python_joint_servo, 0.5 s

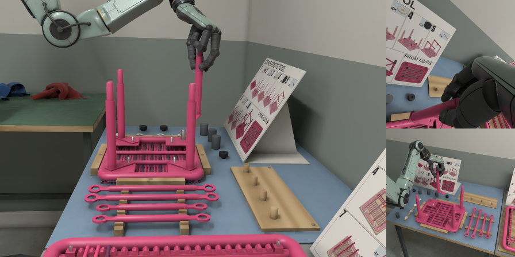R joints -21 25 97 -32 -98 27, 663 117 267, -8 -19 -98, 93 -37 0, 13, tips 20 38 149, 31 69 150, 9 70 150, -13 51 68. Torso joints 787. Base. Camera 834 -947 372, -16 95 -27, 98 18 3
arm.servo_j([-0.374, 0.433, 1.693, -0.564, -1.706, 0.478])
arm.gripper.move(0.013)
arm.move_thumb(0.020, 0.038, 0.149)
arm.move_index(0.031, 0.069, 0.150)
arm.move_middle(0.009, 0.070, 0.150)
arm.move_ring(-0.013, 0.051, 0.068)
torso.move(0.787)
base.move(0.000, 0.000, 0.000)

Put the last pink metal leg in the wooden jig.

arm.servo_j([-0.477, 0.471, 1.529, -0.710, -1.854, 0.890])
arm.gripper.move(0.000)
arm.move_thumb(0.023, 0.056, 0.144)
arm.move_index(0.029, 0.058, 0.146)
arm.move_middle(0.008, 0.061, 0.146)
